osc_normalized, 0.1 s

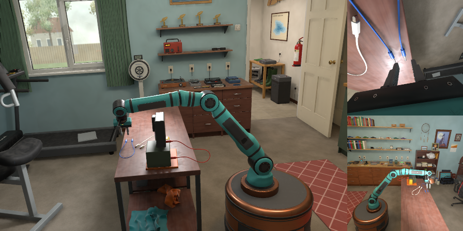R 972 -80 70, 0 -42 -91, 100 0 0, 32. Base. Camera 769 1656 734, -7 -95 -31, -99 9 -5

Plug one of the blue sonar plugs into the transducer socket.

[0.001, -0.001, -0.065, -0.001, -0.002, -0.030, 0.41, 0.000, 0.000, 0.000]
